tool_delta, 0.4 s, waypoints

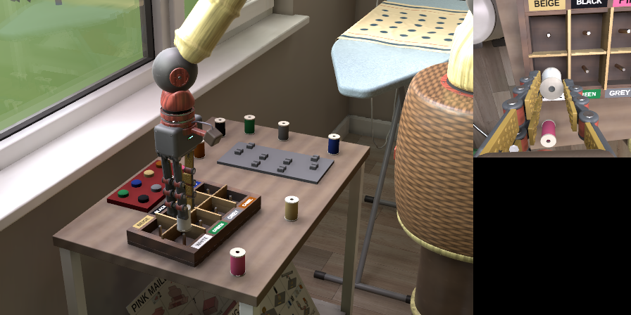R -110 691 1198, 1 100 1, 52 -1 85, 27. Camera 1541, 0 44 90, 100 1 0

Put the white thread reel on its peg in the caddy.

R501499504500500500492
